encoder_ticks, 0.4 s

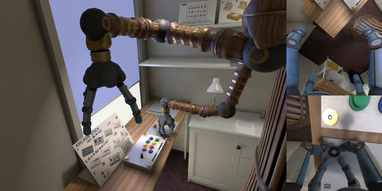R joints -45 9 47 87 -7 -93 37, 588 -198 880, 0 0 -100, 79 -62 0, 42, tips 0 -31 179, 30 0 179, 0 31 179, -31 0 179. L joints -27 98 80 118 -102 -95 -2, 526 487 1450, 0 0 -100, 0 -100 0, 195, tips 0 110 179, 110 0 179, 0 -110 179, -110 0 179. Torso joints 643. Base. Camera 173 873 1722, 45 -80 -39, -88 -46 -7
1531,2150,2583,3038,1974,987,2463,42,0,-31,179,30,0,179,0,31,179,-31,0,179,1738,3161,2956,3388,892,965,2028,195,0,110,179,110,0,179,0,-110,179,-110,0,179,643,0,0,2048

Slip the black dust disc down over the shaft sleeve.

1530,2149,2582,3034,1975,994,2465,37,0,-27,179,26,0,179,0,26,179,-27,0,179,1738,3161,2956,3388,892,965,2028,195,0,110,179,110,0,179,0,-110,179,-110,0,179,643,0,0,2048
